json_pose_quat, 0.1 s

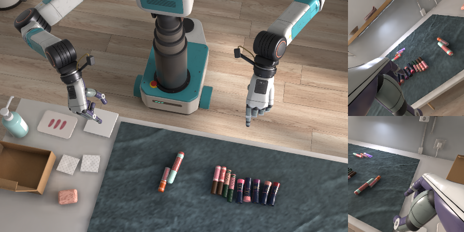R 610 -76 176, -12 52 -84, 99 2 -13, 30, tips 15 13 122, 16 79 123, 6 36 86, -9 31 77, -18 32 69. L 520 387 199, -1 0 -100, -100 -1 1, 56, tips 15 4 122, 16 -99 120, 6 -36 87, -9 -31 78, -19 -32 71. Camera 1155 315 1326, -44 -12 -89, -21 98 -3
{"right": {"position": [0.610, -0.076, 0.176], "rotation": [0.238, -0.684, -0.674, -0.146], "gripper": 0.030, "thumb": [0.015, 0.013, 0.122], "index": [0.016, 0.079, 0.123], "middle": [0.006, 0.036, 0.086], "ring": [-0.009, 0.031, 0.077], "little": [-0.018, 0.032, 0.069]}, "left": {"position": [0.520, 0.387, 0.199], "rotation": [0.005, 0.710, -0.704, -0.004], "gripper": 0.056, "thumb": [0.015, 0.004, 0.122], "index": [0.016, -0.099, 0.120], "middle": [0.006, -0.036, 0.087], "ring": [-0.009, -0.031, 0.078], "little": [-0.019, -0.032, 0.071]}}

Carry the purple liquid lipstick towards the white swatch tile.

{"right": {"position": [0.608, -0.067, 0.166], "rotation": [0.303, -0.668, -0.654, -0.187], "gripper": 0.032, "thumb": [0.015, 0.014, 0.122], "index": [0.016, 0.080, 0.123], "middle": [0.006, 0.036, 0.087], "ring": [-0.009, 0.031, 0.078], "little": [-0.018, 0.032, 0.071]}, "left": {"position": [0.563, 0.403, 0.180], "rotation": [0.001, 0.713, -0.702, -0.001], "gripper": 0.059, "thumb": [0.015, 0.006, 0.122], "little": [-0.018, -0.032, 0.071]}}
